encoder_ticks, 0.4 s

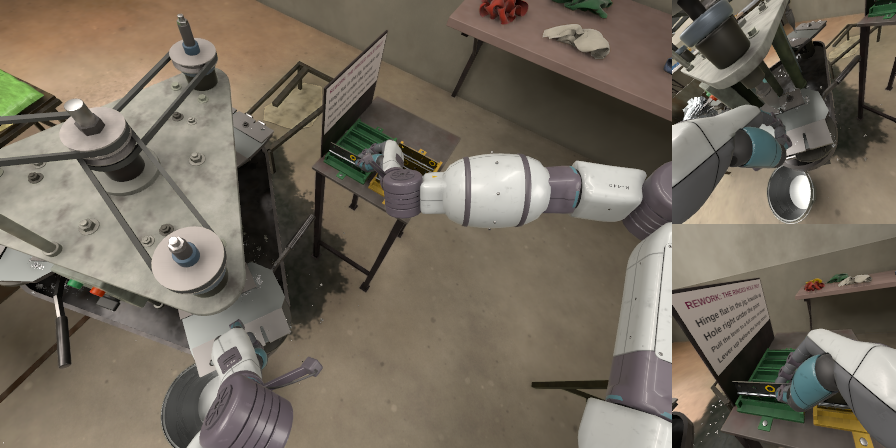R joints 45 99 -23 115 30 -70 154, 694 -704 792, 67 -12 -74, -10 -99 8, 0, tips 21 49 153, 30 66 154, 6 66 153. L joints 112 19 -72 119 51 -100 72, 631 -135 781, -13 4 -99, -95 29 13, 0, tips 45 -96 117, 40 -137 149, 7 -50 80. Torso joints 209. Base. Camera 512 -158 1461, 18 -44 -88, -85 -52 8
2564,3177,1786,3355,2391,1254,3801,0,21,49,153,30,66,154,6,66,153,3327,2262,1224,3398,2632,908,2862,0,45,-96,117,40,-137,149,7,-50,80,209,0,0,2048

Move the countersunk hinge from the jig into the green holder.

2563,3175,1782,3355,2381,1255,3810,0,23,65,147,29,55,149,6,61,151,3327,2262,1224,3398,2632,908,2862,0,45,-95,118,40,-136,150,7,-50,80,209,0,0,2048
